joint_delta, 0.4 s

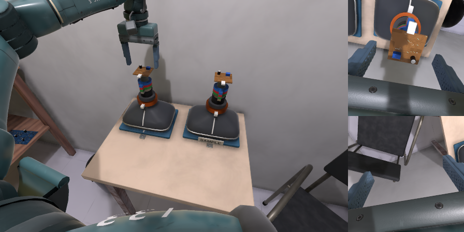R joints -14 139 35 88 137 -101 24, 398 -316 473, 0 0 -100, 0 100 0, 110. L joints 108 46 -99 70 -80 98 -146, 548 338 285, 0 1 -100, -17 98 1, 90. Torso joints 327. Base. Head 23 44. Camera 105 32 539, 66 28 -69, 39 -92 0

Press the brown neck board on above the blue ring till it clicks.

R499501500499500499499500 L571559500623537548570500 B500500500
